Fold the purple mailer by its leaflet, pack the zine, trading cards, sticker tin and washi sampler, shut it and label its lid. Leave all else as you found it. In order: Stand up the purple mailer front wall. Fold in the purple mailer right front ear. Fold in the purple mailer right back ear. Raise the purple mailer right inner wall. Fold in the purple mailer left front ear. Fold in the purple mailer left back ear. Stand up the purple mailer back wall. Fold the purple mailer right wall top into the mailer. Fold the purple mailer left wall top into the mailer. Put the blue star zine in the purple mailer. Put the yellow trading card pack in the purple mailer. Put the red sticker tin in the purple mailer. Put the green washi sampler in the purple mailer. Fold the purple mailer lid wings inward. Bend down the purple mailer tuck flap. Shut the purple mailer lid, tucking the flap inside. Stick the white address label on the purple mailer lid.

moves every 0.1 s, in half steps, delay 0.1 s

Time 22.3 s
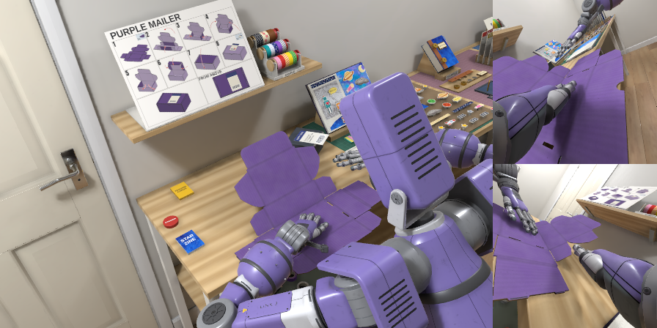C534 R573729546460591506410459514029t556604574i527641600m505654601r483645598e669692493 L518741482505598518470519406030t555396574i526357597m504346601r482355597e460704393

R545534456500494504500
R529522476
R519514482499496503500
R518514485e507488491 Lm497508508
R518514485e510500487
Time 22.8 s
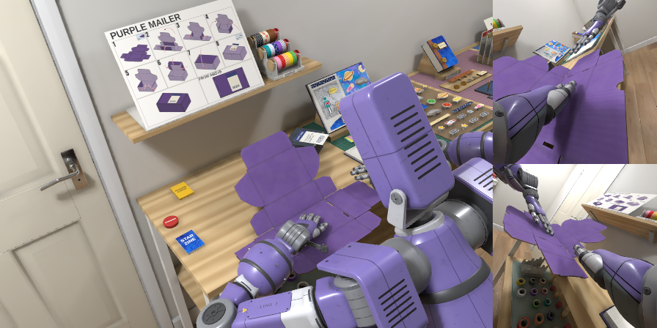C534 R584736535457590505411456511029t555604574i526641600m505654601r483645598e676675487 L518740482505598518470519406030t555396574i526357597m504346602r482355598e460704393

R516512485501498502500e512504487
R518512485e513508484 Lm497509509e502500506
R516512485501498502500e512510482 Le502498506
R510512487e509508490
R504506494498498501500e503504497
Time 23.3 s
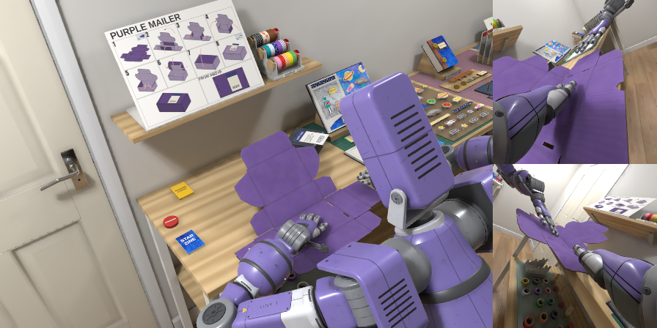C534 R589738532455589505411455510029t555604574i526641600m505654601r483645598e679676483 L518740482505598518470519406030t555396574i526357597m504346602r482355598e461704393

Re500502500
hold
hold
R500496500e500496500 L497506497e504500505
R500484500e501484497 L497494499e510502503
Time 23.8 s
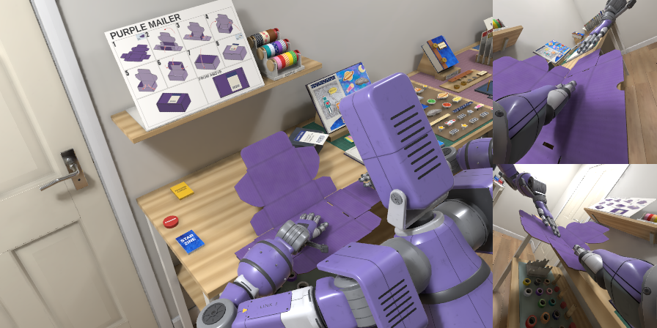C534 R589739531455589504412454509029t555604574i526641600m505654601r483645598e680677483 L518740482505598518470519406030t555396574i526357597m504346602r482355598e460704393

R498470501e502472499 L497480499e515496500
R498458501e502460499 L497464499e514486499
R498446501e503454497 L497450499498500501500m499504504e513478499
R502450499500500500500e502458495 L500450500m502495495e511476500
R500456500e503462497 L500456500m503492492e511474500
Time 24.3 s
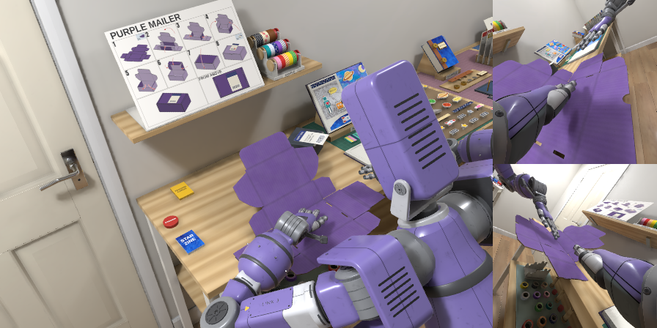C534 R589730531455589504412454509029t555604574i526641600m505654601r483645598e680669482 L518733482505599516471516406025t555396574i526357597m502355610r482355598e463702393

R500458500e501462497 L500458500e510472498
R500462500e500464500 L500462500e510472498
R501456502e501460497 L500458500e508470499
R500462500e502464499 L500462500m500499499e508470499
R500460500e501462497 L500460500e508470499
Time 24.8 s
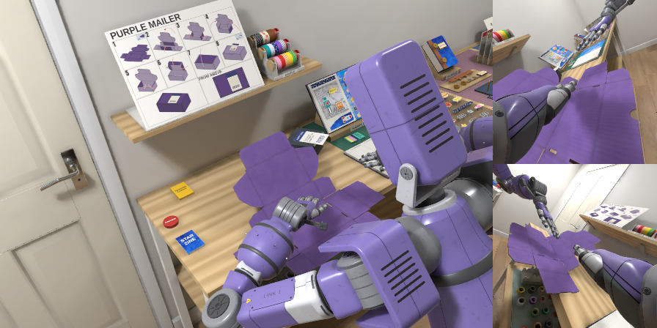C534 R589718531454589505412454509029t555604574i526641600m505654601r483645598e680659481 L518721482505599515470516406029t555396574i526357597m504347603r482355598e466694392

R498462501e500464500 L500462500e508470499
R500464500e502466499 L500462500e508472499
R500460500e501464497 L500460500e510472498
R500460500e501462497 L499462498e512474497
R499468498e500466500 L500468500e514476497
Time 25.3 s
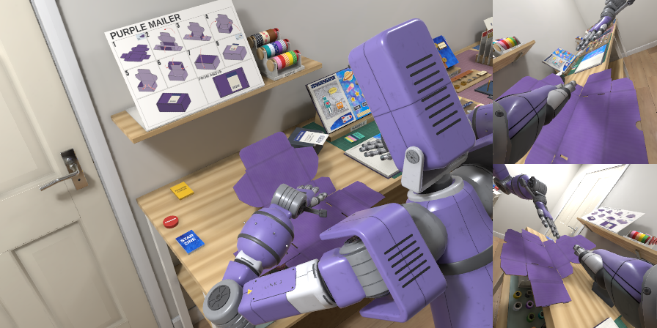C534 R589708531454589505412454509029t555604574i527641600m505654601r483645598e680650481 L518711482505599515470516406030t555396574i526357597m504346602r482355598e468687392

R499482498e499472503 L500480500498500501500e515482494
L502496499e511498496
hold
hold
L498496501
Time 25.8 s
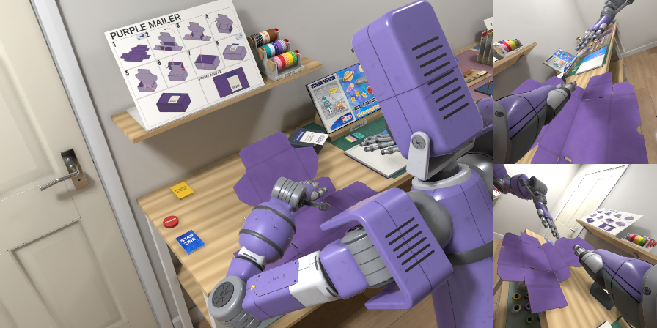C534 R589704531455589504411454509029t555604574i527641600m505654601r483645598e680644481 L518707482505599514470515406030t555396574i526357597m504346602r482355598e471684391

hold
Lt501500500
Lt518513505i499502502m500502502
Lt530543520i497507506m500507505r502503502
Lt518577534i496511508m500513505r503505503
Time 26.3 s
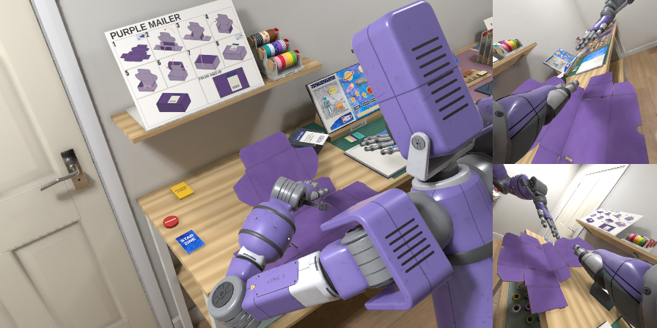C534 R589704531455589505412454509029t555604574i527641600m505654601r483645598e680644481 L518706482505599515470515406035t565403578i526358598m504348603r482355598e471684391

Lt479598535i496509506m500516503r504510505
Lt437596516i498507504m500515501r504510504
Lt442562500i499503502
Lt464530492r501503501
Lt486514492r500501500
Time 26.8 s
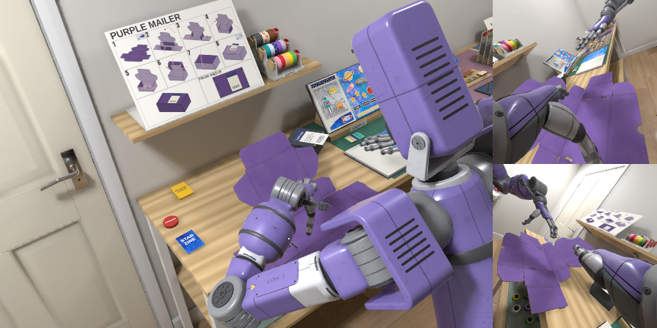C534 R589704531455589505412454509029t555604574i527641600m505654601r483645598e680644481 L518706482504599515470515406096t525527613i521370607m504369608r488368604e471684391

Lt494507494
Lt496504496
Lt497501498
R494502496500498500500 Lt499500499
R483504489500492500500
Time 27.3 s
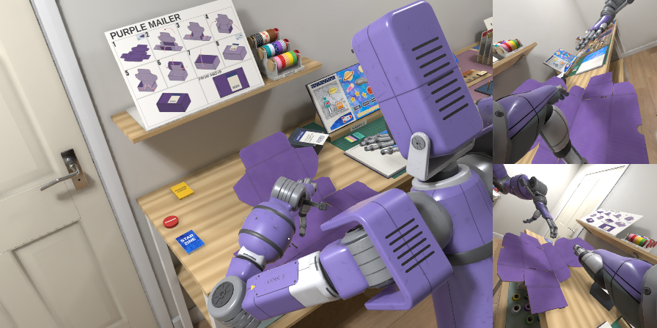C534 R589704531455589505412454509029t555604574i527642600m505654601r483645598e680644481 L518706482504599515471515406096t515536607i521370607m504370608r488369604e471684391

R468504478499486503500
R457506467500480506500
R447508458501474508500e482540515
R442510450502472510500e479554517
R441512442501470513500e475566514
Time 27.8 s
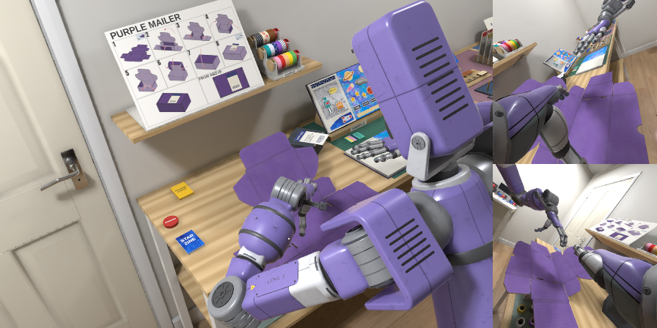C534 R578705522451587497413451494029t555604574i527642599m505654601r483645598e677650485 L518706482504599515471515406096t515536606i521370607m504370608r488369604e471684391

R442508439501470514500e476576505
R449508441502472516500e477582496
R460510443503476518500e480588482
R471514447503482518500e481592469
R488518458502490516500e485592452
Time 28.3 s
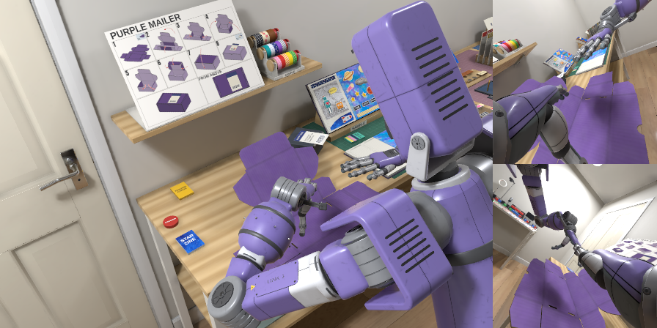C534 R565708506441579485425439473029t555604574i527642599m505654601r483645598e671670485 L518706482504599515470515406096t515536606i521370607m504370608r488369604e471684391

R502524467501496514500e489592438
R521530477502502510500e493586423
R537538485502510506500e497576409
R555546491502516499500e500562401
R568554493500520494500e503548398
